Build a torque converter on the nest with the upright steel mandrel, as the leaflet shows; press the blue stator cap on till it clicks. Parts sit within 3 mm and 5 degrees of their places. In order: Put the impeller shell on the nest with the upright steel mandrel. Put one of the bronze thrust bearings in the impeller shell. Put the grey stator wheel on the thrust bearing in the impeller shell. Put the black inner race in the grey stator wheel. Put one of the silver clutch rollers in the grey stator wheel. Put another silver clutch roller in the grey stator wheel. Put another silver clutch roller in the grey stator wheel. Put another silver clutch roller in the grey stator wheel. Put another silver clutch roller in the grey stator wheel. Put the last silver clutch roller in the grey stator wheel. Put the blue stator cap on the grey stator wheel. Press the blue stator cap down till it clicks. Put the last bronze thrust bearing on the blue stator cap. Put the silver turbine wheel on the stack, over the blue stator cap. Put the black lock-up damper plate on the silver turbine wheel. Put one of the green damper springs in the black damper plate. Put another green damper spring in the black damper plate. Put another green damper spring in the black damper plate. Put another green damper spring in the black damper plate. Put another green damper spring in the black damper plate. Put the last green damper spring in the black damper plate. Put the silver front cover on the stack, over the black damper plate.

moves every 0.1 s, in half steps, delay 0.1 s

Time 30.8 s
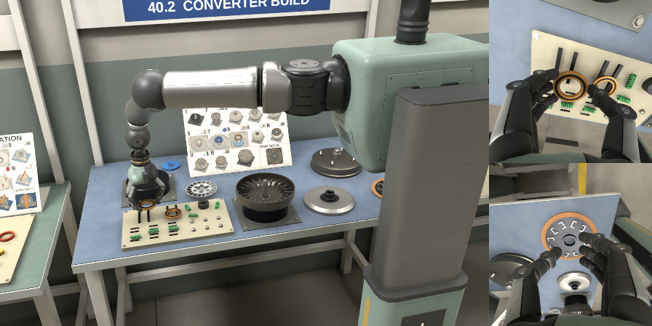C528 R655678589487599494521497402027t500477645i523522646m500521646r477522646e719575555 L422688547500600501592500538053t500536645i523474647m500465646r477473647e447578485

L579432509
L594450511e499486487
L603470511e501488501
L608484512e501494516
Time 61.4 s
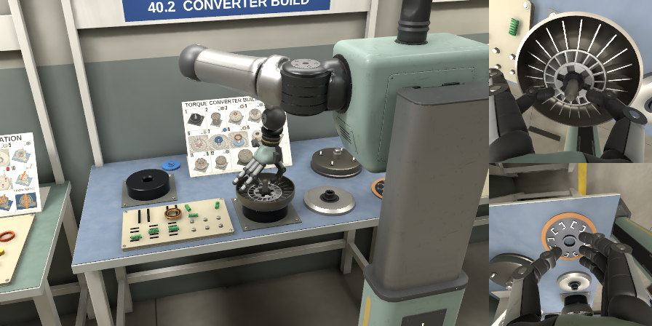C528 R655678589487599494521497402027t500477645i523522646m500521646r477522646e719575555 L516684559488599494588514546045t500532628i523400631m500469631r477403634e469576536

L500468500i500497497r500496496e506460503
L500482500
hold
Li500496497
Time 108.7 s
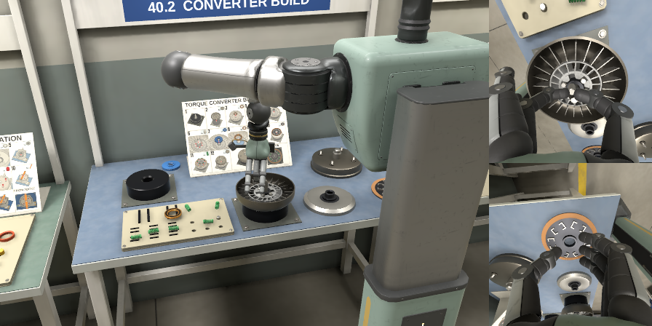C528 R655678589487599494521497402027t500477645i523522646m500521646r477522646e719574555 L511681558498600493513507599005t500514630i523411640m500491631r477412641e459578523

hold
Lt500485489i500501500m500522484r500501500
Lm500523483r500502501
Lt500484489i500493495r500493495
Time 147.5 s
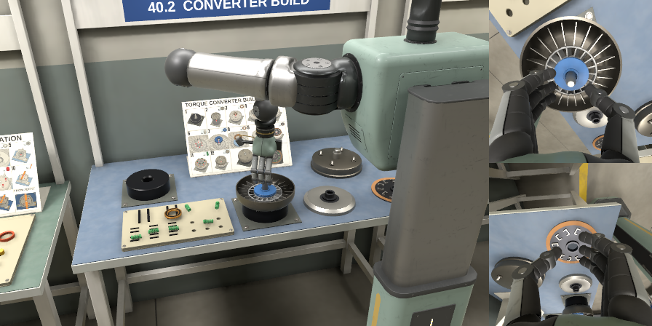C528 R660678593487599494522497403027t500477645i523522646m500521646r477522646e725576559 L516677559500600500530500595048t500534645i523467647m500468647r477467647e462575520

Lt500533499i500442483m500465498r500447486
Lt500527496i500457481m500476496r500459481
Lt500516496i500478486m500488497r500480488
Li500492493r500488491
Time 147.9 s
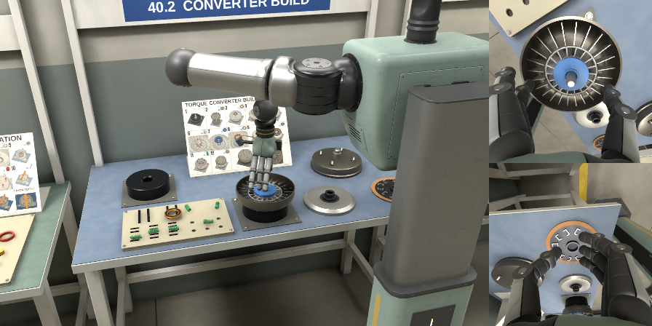C528 R660678593487599494522497403027t500477645i523522646m500521646r477522646e725576559 L516677559500600500530500595119t500568648i523407637m500431648r477409638e462575520

Li500496496
L493498498t500500499m500501500
L465500494500494500500t500496500m500505500r500499499
L430502488500488500500t500492500m500508500
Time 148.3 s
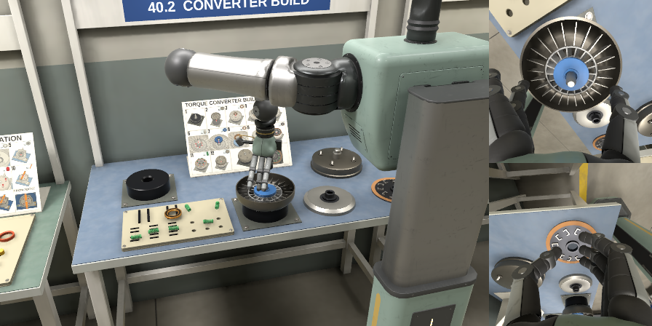C528 R660678593487599494522497403027t500477645i523522646m500521646r477522646e725576559 L516677559500600500530500595126t500575645i523398630m500426647r477398629e462575519

L407502485500486500500t500490500m500510500
L397502483500486500500t500490499m500510499
L392502483500484500500t500491499m500510499
L395502483500484500500t500493500m500510500e486498431
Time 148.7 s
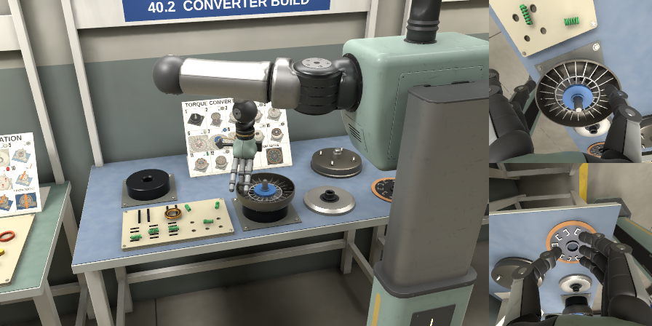C528 R660678593487599494522497403027t500477645i523522646m500521646r477522646e725576559 L498677556500600500520500598108t500564645i523398629m500438647r477397629e456576504

L396502484500486500500t500494500m500511500
L397502486501486501500t500494500m500511500
L399506484501484501500t500493500m500512496
L397512483499484501500t500492499m500512491
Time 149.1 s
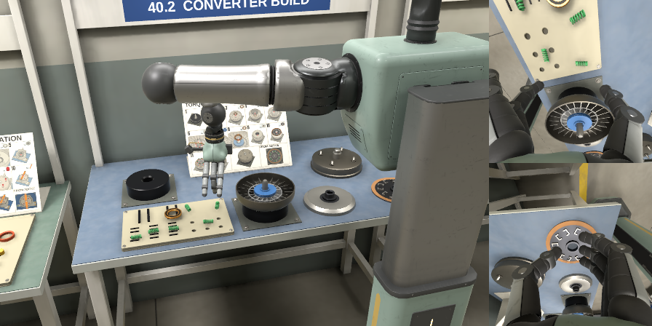C528 R660678593487599494522497403027t500477645i523522646m500521646r477522646e725576559 L474678553501600500509500600088t500557645i523398629m500451647r477397629e454577489

L402524484499484501500t500491500m500505496
L406536486501484501500t500491498m500503495
L414546486501484501500t500491495m500501497
L428550487501484501500t500491491
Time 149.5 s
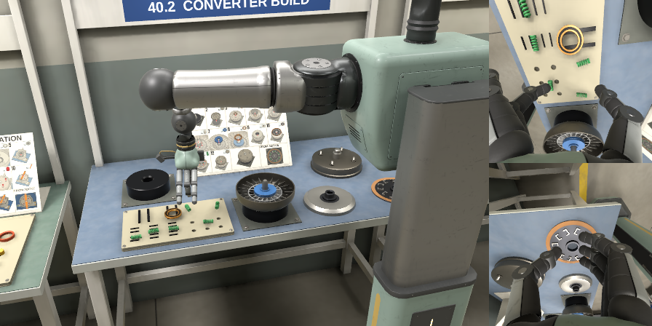C528 R660678593487599494522497403027t500477645i523522646m500521646r477522646e725576559 L452683551501600500497500600069t500548645i523398629m500461640r477397629e453579485

L445544491500488503500t500496500i500501501m500506498r500501501
L464532493500492503500t500490503i500503503m500517495r500505504e500504524
L485516498t500499498i500499500m500499500r500499500
Lt500496497i500500501m500501500r500499500
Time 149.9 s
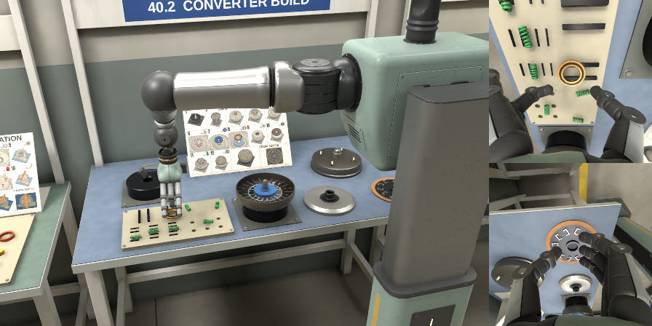C528 R660678593487599494522497403027t500477645i523522646m500521646r477522646e725576559 L439694549500600500487501599048t500538642i523399630m500472635r477400631e454581489

Lt500492495i500504503m500506498r500503503
Lt500502496i500500499m500494501r500499499
L500498497i500498498r500499499
hold
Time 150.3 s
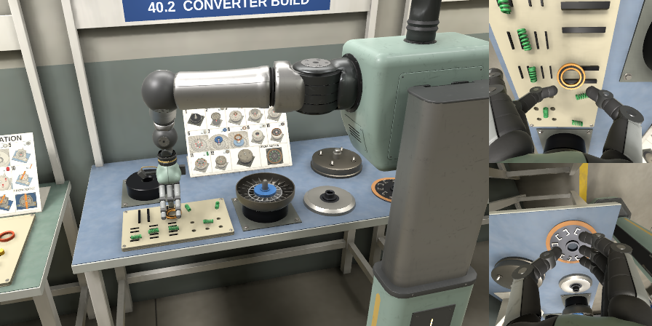C528 R660678593487599494522497403027t500477645i523522646m500521646r477522646e725576559 L439694549500600500487500599046t500534637i523400631m500470636r477400632e454581489

Lr500497497
hold
hold
Lr500497497
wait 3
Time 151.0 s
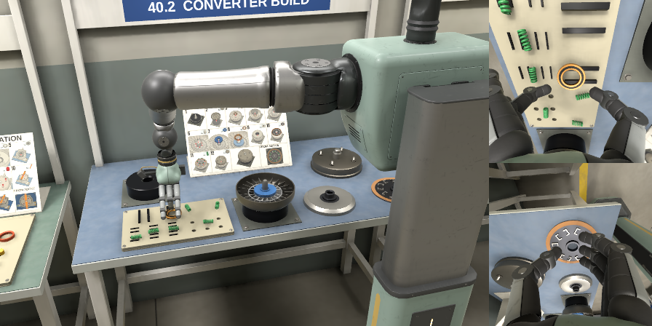C528 R660678593487599494522497403027t500477645i523522646m500521646r477522646e725576559 L439694549500600500487500599057t500538636i523397629m500463637r477400631e454581489

hold
L503496500
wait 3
L501520499
L501540499501500499500
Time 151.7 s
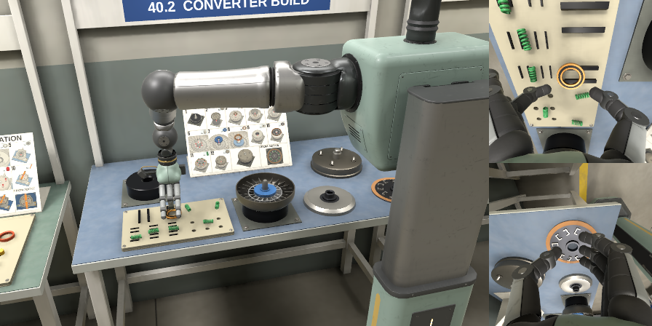C528 R660678593487599494522497403027t500477645i523522646m500521646r477522646e725576559 L439694549500600500487500599057t500538636i523397629m500463637r477400631e454581489

L501542499
L501530499
L501520499
L503514497
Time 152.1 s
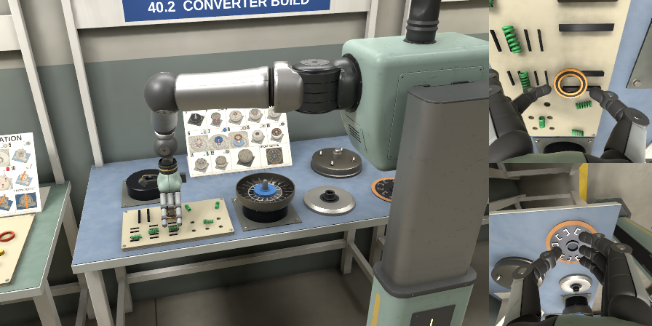C528 R660678593487599494522497403027t500477645i523522646m500521646r477522646e725576559 L439702549500600500487500599058t500538636i523397629m500463637r477400631e454583492

L501506499
hold
hold
L501500499t500498498m500502498r500498498
L501502499t500495493m500505493
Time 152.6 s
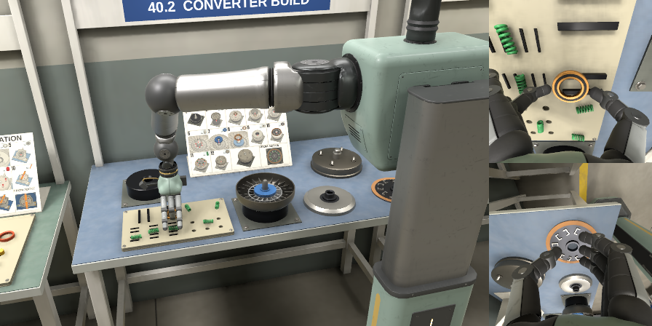C528 R660678593487599494522497403027t500477645i523522646m500521646r477522646e725576559 L439704549500600500487500599057t500538636i523397629m500463637r477400631e454584493

hold
L501502499m500504496r500497497
Lm500505499
Lt500500501m500500499
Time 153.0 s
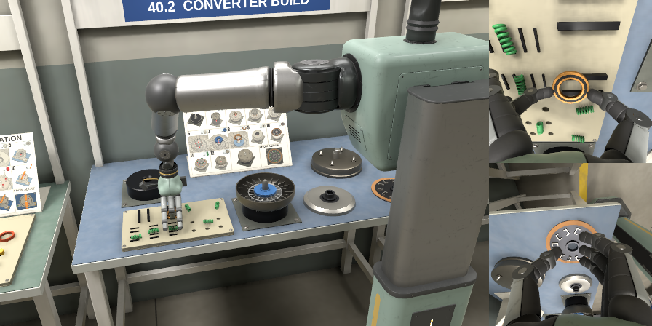C528 R660678593487599494522497403027t500477645i523522646m500521646r477522646e725576559 L439705549500600500487500599047t500533629i523397629m500468631r477401632e454585494

Lt500501505i500501501m500503499r500497497
Lt500498505i500505504m500506498r500501500
Lt500497503i500506505m500507498r500504503
Lt500496499i500506505m500508498r500505504
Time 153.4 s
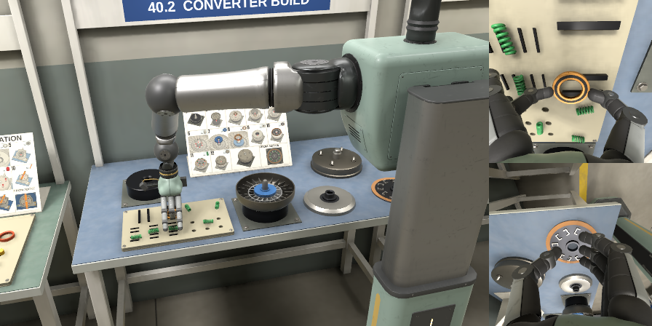C528 R660678593487599494522497403027t500477645i523522646m500521646r477522646e725576559 L439705549500600500487500599049t500535632i523399630m500468631r477402633e454585494

L500500497i500506505r500504503
L500496497t500496498i500506505r500503502
L501488499i500507505
L501478499i500507504m500507498
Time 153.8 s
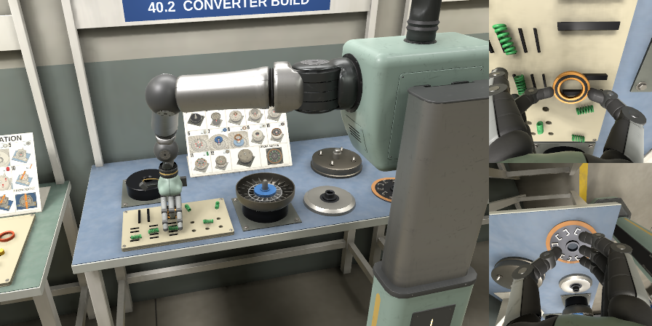C528 R660678593487599494522497403027t500477645i523522646m500521646r477522646e725576559 L439705549500600501487499599048t500535632i523406636m500469631r477410640e454584493

L504468499t500495498i500507504r500499499
L516452499i500507504
L525434501i500507504
L537420504
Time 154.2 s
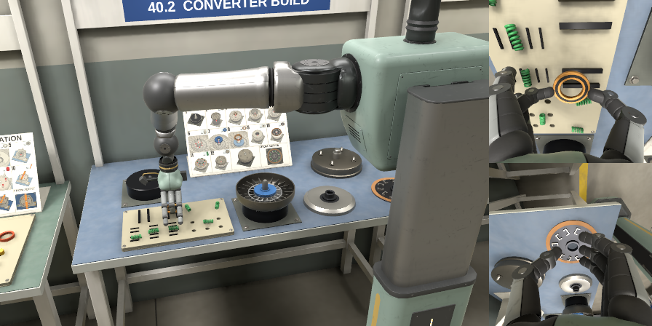C528 R660678593487599494522497403027t500477645i523522646m500521646r477522646e725576559 L440698549500600501487499599048t500535632i523414641m500469631r477415642e454582490

L547414503497500500500
L562418508i500503501m500506499
L575432510
L589454511e501486510
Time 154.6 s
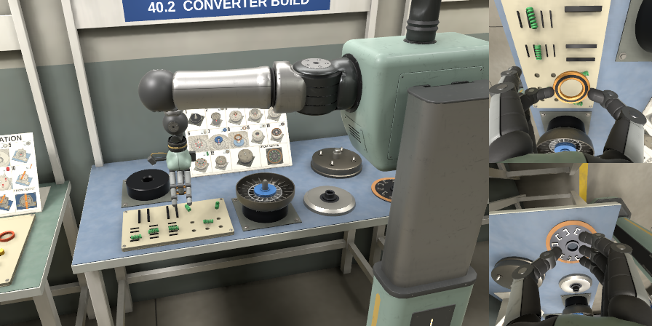C528 R660678593487599494522497403027t500477645i523522646m500521646r477522646e725576559 L452679551500600500487500599048t500535632i523421645m500469631r477416643e453578484

L599474510e502486523
L603488511
L603496511
L603498511
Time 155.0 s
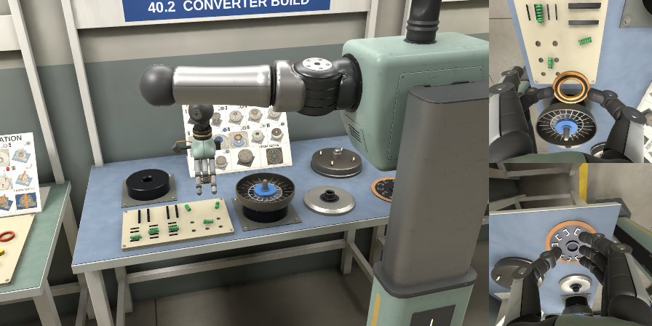C528 R660678593487599494522497403027t500477645i523522646m500521646r477522646e725576559 L470674553500600500487500599048t500535632i523421645m500468632r477416643e453576488

L601498513
L603498511e515494570
L601498510e518488576
Re497498503 L601498510
